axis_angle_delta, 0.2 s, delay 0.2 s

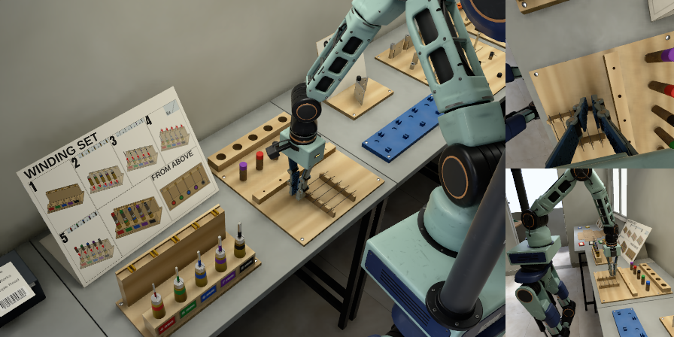R 438 51 36, 0 0 -100, 98 18 0, 12. Base. Camera -303 677 1049, 60 -39 -70, -54 -84 1

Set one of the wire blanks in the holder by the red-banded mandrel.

position: 0.0 0.0 -0.2; rotation: -0.27 -0.80 -0.54 0.2
base: 0.0 0.0 0.0
